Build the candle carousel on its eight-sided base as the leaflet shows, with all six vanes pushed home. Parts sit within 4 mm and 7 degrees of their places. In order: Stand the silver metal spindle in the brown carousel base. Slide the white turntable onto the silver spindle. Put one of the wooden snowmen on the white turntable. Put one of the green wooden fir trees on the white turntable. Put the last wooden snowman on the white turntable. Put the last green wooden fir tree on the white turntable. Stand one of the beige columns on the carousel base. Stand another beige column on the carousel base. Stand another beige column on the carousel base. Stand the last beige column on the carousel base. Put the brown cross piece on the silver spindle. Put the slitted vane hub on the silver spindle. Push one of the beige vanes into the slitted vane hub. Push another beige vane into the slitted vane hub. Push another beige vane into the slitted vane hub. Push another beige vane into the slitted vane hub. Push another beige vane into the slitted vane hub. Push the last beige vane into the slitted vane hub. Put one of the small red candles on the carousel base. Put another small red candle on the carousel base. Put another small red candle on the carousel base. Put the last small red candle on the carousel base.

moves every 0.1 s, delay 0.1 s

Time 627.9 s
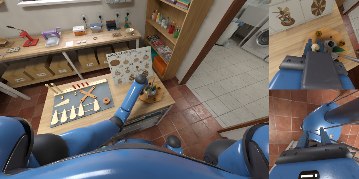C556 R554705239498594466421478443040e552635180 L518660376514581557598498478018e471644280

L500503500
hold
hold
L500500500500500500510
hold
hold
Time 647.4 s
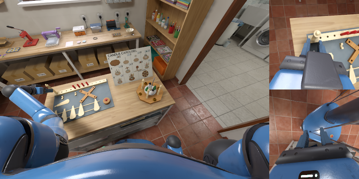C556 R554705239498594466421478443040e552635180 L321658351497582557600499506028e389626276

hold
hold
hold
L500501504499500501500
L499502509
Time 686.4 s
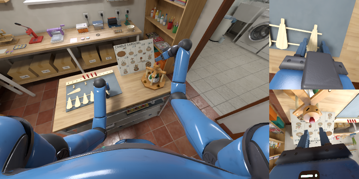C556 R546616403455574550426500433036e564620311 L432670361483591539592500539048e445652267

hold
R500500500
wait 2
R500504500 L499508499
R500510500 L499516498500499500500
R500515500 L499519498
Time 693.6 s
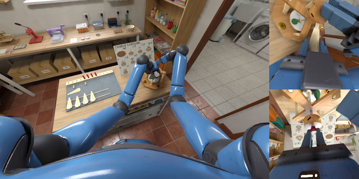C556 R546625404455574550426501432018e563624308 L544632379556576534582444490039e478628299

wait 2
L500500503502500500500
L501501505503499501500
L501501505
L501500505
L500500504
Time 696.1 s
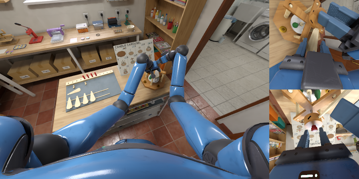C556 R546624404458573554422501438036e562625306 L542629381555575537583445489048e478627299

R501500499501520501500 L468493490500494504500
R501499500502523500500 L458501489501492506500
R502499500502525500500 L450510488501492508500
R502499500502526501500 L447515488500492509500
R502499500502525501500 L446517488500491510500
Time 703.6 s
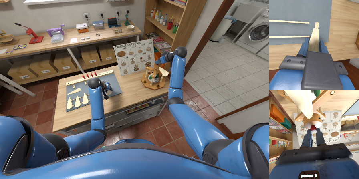C556 R546624404454573552425500434018e564625307 L453658358513590542595477520038e446652268

R499501500499485500500 L553488509501506493500
R499501500499490500500 L553487509501506493500
R499501499499495500500 L553486509501506493500
L552486509501506493500
L552485509501506493500
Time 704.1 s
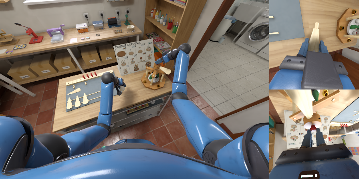C556 R546624404446573542437498422018e566620310 L479652362527587541594466510038e453649276

L552485510501505494500
L552484510501505494500
L551484510501506494500
L550483510501506493500
L551482510501506493500
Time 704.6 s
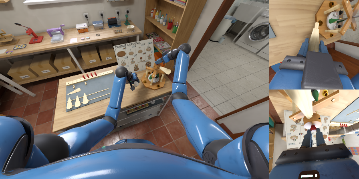C556 R546624404446573542437498422018e566620310 L508644367541583539590456499038e463643286

L551482510500505493500
L550483509500505493500
L548484509501505494500
L544486508501505494500
L532490506500504495500
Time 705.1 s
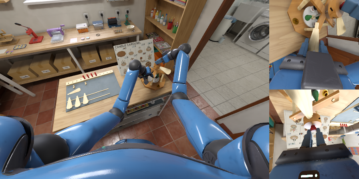C556 R546624404446573542437498422018e566620310 L536634373554577535583446490038e474634294

L519494504500502497500
L509497502
L504498501
hold
hold
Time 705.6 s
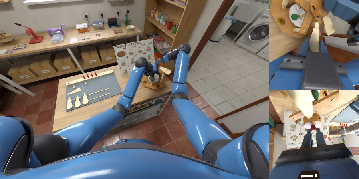C556 R546624404446573542437498422018e566620310 L544632374558575533581442488038e477631296

hold
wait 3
L501500505501501500500
L502500509
L502499509501500501500
L501499508
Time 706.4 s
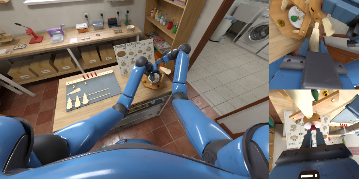C556 R546624404446573542437498422018e566620310 L544632376558574533581443487038e478630297

L501499507
L501500507
L500500505
hold
hold
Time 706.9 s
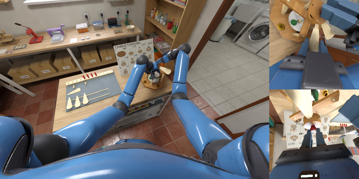C556 R546624404446573542437498422018e566620310 L545632380557575534581443487038e478628299

hold
L501500503501499500500
L501500506502499501500
L501500506
L501500505
L500500504
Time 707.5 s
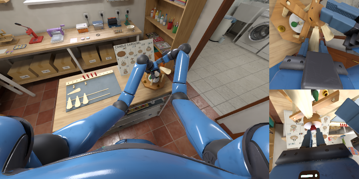C556 R546624404446573542437498422018e566620310 L545632382556575535582444487038e478627300

L500500503
L500500502
L500500502
hold
hold
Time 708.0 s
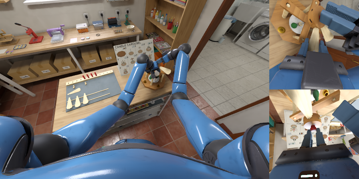C556 R546624404446573543437499423018e566621310 L545632383556575535582444486038e479626300

R500501499499500500518 L500499501500500500510
hold
hold
R500500500
hold
hold
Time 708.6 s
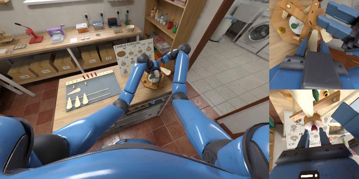C556 R546624404446573542437498423036e566620310 L545632383556575535582444487048e479626300

hold
L500500500
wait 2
R500499500501504500500 L494492496
R500499500501509500500 L486485492500499500500
R500500499500514500500 L477487490500498501500
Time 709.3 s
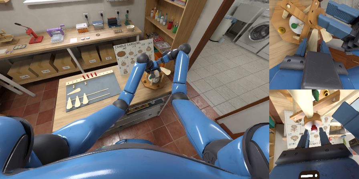C556 R546624404448573545433499425036e565622309 L543630382556575535582444487048e477627300

R501499500501519501500 L468494489501496503500
R501499500501523501500 L458502489501494504500
R502500500501524501500 L450508488500494505500
R502500500501524501500 L446512487500494506500
R502500500501525501500 L445515487500494506500
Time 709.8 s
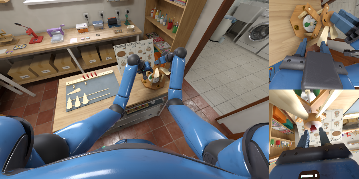C556 R547624404469572562410498457036e559630302 L522629376548578541586450494048e468636294

R502500500501525501500 L446516487500494506500
R502500499501524501500 L446516488500495506500
R502499499502523501500 L446517488499495507500
R502499499501521500500 L446517487499495507500
R502500499500515500500 L447518487499495507500
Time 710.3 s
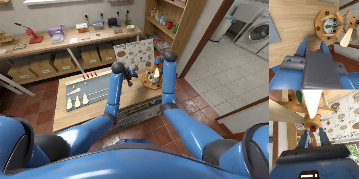C556 R548624404498570572400496501036e551633299 L492638369535582545592460503048e457645284

R501500499501510500500 L446518488498495507500
R501500499501505500500 L446518488498495506500
R500500500 L447517487498495506500
L447517487498495507500
L447517488499495507500
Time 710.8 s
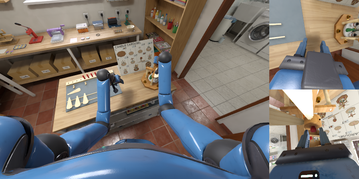C556 R548624404507569572401496514036e549633299 L463647361521587545595471512048e447650274

L447517487498495507500
L446516487498494507500
L446516487498494507500
L447516487498495506500
L447516487498495506500
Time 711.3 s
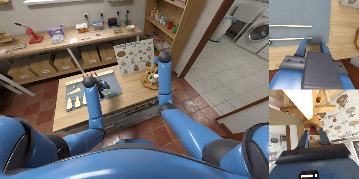C556 R548624404507569572401496514036e549633299 L433657354506590544596483522048e441653265

L446516487499494506500
L446515487499494506500
L447515487498494506500
L449514489498493506500
L453513490499494506500
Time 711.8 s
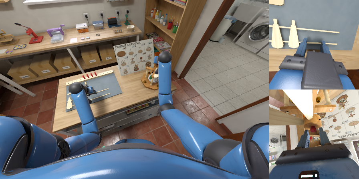C556 R548624404507569572401496514036e549633299 L404665347492591541594494533048e437653261

L465509492500495504500
L479506495500497503500
L489502498
L495501499500499501500
hold
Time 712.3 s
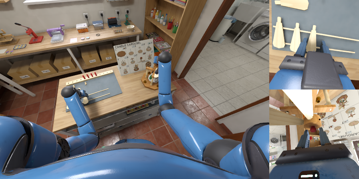C556 R548624404507569572401496514036e549633299 L390669344485591540592499539048e435654260

hold
hold
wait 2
L500508499
L500516497499499500500
L500519497
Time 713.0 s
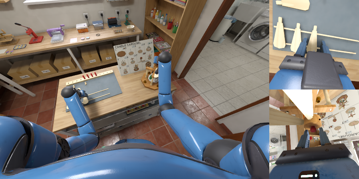C556 R548624404507569572401496514036e549633299 L390672343484591539592499539048e436654258

L500517499
L500510500
hold
hold
R500499500500500500464 L500500499500500500460
L500500499500500500460
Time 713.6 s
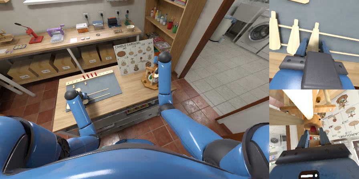C556 R548624404507569572401496514036e549633299 L390678343484591538592500540048e437654256

L500500500500500500460
R500500499
L500499500500500500460
L500499500500500500490
L500500500500500500490
L500500499500500500490
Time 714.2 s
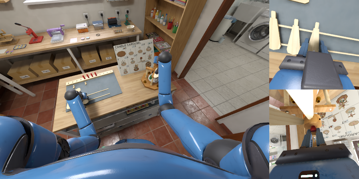C556 R548624404507569572401496514018e549633299 L390678343484591538592500540038e437654257

hold
hold
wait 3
R500500500499496500500 L503493501500501499500
R500501501499491500500 L509485502500502498500
R499500501499486499500 L522481504501503496500
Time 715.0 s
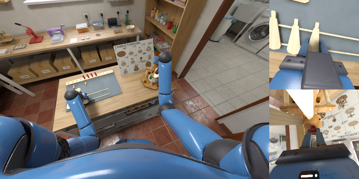C556 R548624404504570572401496510018e551633299 L391676343485591539592499539038e437654257

R498500500499481499500 L536481507501505494500
R498501501499477499500 L546482508501506493500
R498501501499475499500 L552483509501507492500
R498501500499475499500 L554484510501507492500
R498501500499475499500 L554485510501506493500
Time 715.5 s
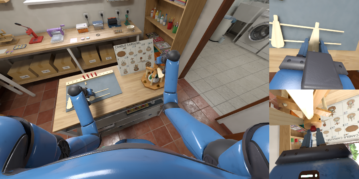C556 R547624404478571567405499470018e558631302 L413666347499591541595487529038e439654260

R498501500498475499500 L554487510501506493500
R498501500498475499500 L554488510501506492500
R498501500499477499500 L554487510501506492500
R499501500499479499500 L554487510501506493500
R499501500499484499500 L554487510501506493500
